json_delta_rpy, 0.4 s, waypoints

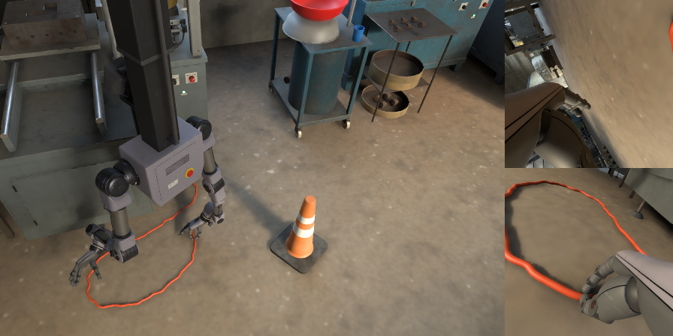R 60 -166 16, -23 16 -96, 70 71 -5, 44, tips 21 54 118, 23 75 127, 5 150 106, -20 141 101, -44 120 87. L 146 450 233, -79 51 -33, -58 -81 14, 96, tips 15 12 123, 26 -105 124, 5 -106 125, -16 -106 122, -40 -102 103. Base. Camera -993 642 2003, 44 -53 -72, -75 -66 4

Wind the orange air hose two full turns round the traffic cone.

{"right": {"position": {"x": -2.0, "y": -1.9, "z": -0.4}, "rotation": {"roll": -0.2, "pitch": 0.2, "yaw": 0.0}, "grip": 0.28, "thumb": {"thumb_x": 0.6, "thumb_y": 2.6, "thumb_z": -1.0}, "index": {"index_x": -1.1, "index_y": -8.7, "index_z": -1.1}, "middle": {"middle_x": 0.0, "middle_y": -0.7, "middle_z": -0.4}, "ring": {"ring_x": -0.4, "ring_y": 0.4, "ring_z": 0.1}, "little": {"little_x": -0.4, "little_y": 0.0, "little_z": -0.1}}, "left": {"position": {"x": -1.1, "y": -1.3, "z": -0.5}}}
